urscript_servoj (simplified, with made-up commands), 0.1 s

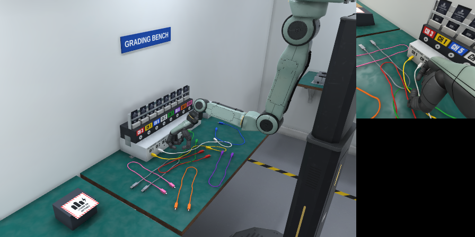R joints -8 2 93 22 -71 -13, 517 170 48, -24 20 -95, 90 42 -14, 15, tips 23 32 129, 23 81 130, 8 52 90, -13 49 79. Torso joints 779. Base. Camera -300 1133 860, 58 -68 -45, -75 -66 2
servoj([-0.1423, 0.0336, 1.6182, 0.3857, -1.2354, -0.2308])
rq_move(221)
set_thumb([0.023, 0.032, 0.129])
set_index([0.023, 0.081, 0.130])
set_middle([0.008, 0.052, 0.090])
set_ring([-0.013, 0.049, 0.079])
set_torso([0.779])
set_base([0.000, 0.000, 0.0000])

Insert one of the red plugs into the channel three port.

servoj([-0.0841, 0.0835, 1.5542, 0.4966, -1.3388, -0.5443])
rq_move(220)
set_base([0.000, 0.000, -0.0002])
